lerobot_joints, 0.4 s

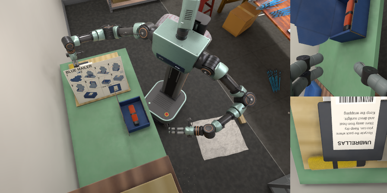R joints 22 64 66 57 -96 -79, 452 -678 889, 7 -5 -100, 54 84 0, 126, tips 0 -98 130, 12 98 132, -12 98 132. L joints -15 67 112 124 -44 -52, 472 260 931, 43 -81 -41, -48 18 -86, 46, tips 0 32 145, 12 -31 146, -12 -31 147. Torso joints 653. Base. Camera 811 259 2038, -36 -24 -90, -59 81 2
{"right_j1.pos": 22.4, "right_j2.pos": 63.9, "right_j3.pos": 65.8, "right_j4.pos": 56.5, "right_j5.pos": -95.5, "right_j6.pos": -79.1, "right_grip.pos": 100, "right_thumb_x.pos": 0.0, "right_thumb_y.pos": -97.9, "right_thumb_z.pos": 129.7, "right_index_x.pos": 11.5, "right_index_y.pos": 98.1, "right_index_z.pos": 131.6, "right_middle_x.pos": -11.5, "right_middle_y.pos": 98.1, "right_middle_z.pos": 131.5, "left_j1.pos": -15.0, "left_j2.pos": 66.8, "left_j3.pos": 111.9, "left_j4.pos": 123.9, "left_j5.pos": -44.3, "left_j6.pos": -52.5, "left_grip.pos": 37, "left_thumb_x.pos": 0.0, "left_thumb_y.pos": 31.9, "left_thumb_z.pos": 145.1, "left_index_x.pos": 11.5, "left_index_y.pos": -31.1, "left_index_z.pos": 146.5, "left_middle_x.pos": -11.5, "left_middle_y.pos": -31.4, "left_middle_z.pos": 146.5, "t1.pos": 652.9, "forward.pos": 0.0, "left.pos": 0.0, "turn_left.pos": 0.0}

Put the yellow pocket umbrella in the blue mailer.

{"right_j1.pos": 20.8, "right_j2.pos": 65.1, "right_j3.pos": 67.1, "right_j4.pos": 58.2, "right_j5.pos": -94.9, "right_j6.pos": -78.2, "right_grip.pos": 100, "right_thumb_x.pos": 0.0, "right_thumb_y.pos": -98.0, "right_thumb_z.pos": 129.7, "right_index_x.pos": 11.5, "right_index_y.pos": 98.1, "right_index_z.pos": 131.7, "right_middle_x.pos": -11.5, "right_middle_y.pos": 98.1, "right_middle_z.pos": 131.6, "left_j1.pos": -16.4, "left_j2.pos": 68.6, "left_j3.pos": 112.4, "left_j4.pos": 126.5, "left_j5.pos": -42.7, "left_j6.pos": -54.4, "left_grip.pos": 37, "left_thumb_x.pos": 0.0, "left_thumb_y.pos": 31.2, "left_thumb_z.pos": 145.3, "left_index_x.pos": 11.5, "left_index_y.pos": -31.3, "left_index_z.pos": 146.4, "left_middle_x.pos": -11.5, "left_middle_y.pos": -31.7, "left_middle_z.pos": 146.5, "t1.pos": 652.9, "forward.pos": 65.7, "left.pos": -32.5, "turn_left.pos": -1.4}
